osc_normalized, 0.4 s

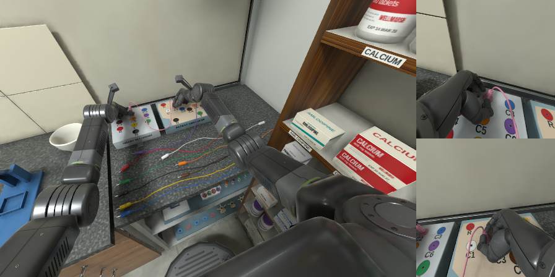R 738 -115 59, 21 65 -73, 95 -30 1, 1, tips 22 35 106, 18 57 108, 7 45 62, -10 43 56, -22 42 51. L 764 92 57, 38 -57 -73, -84 -55 0, 9, tips 18 -30 107, 18 -64 108, 6 -43 74, -10 -40 66, -22 -40 58. Base. Camera 70 -30 538, 62 -25 -75, -37 -93 0

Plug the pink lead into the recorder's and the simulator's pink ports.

[0.000, 0.000, 0.000, 0.000, 0.000, 0.000, 1.00, 0.000, 0.000, 0.000, 0.000, 0.000, 0.000, 0.000, 0.000, 0.000, 0.000, 0.000, 0.000, 0.000, 0.000, 0.000, 0.049, -0.081, 0.138, 0.005, 0.011, 0.003, 0.81, 0.000, 0.000, 0.000, 0.000, 0.000, 0.000, 0.000, 0.000, 0.000, 0.000, 0.000, 0.000, 0.005, 0.007, 0.008, -0.001, 0.000, 0.001]
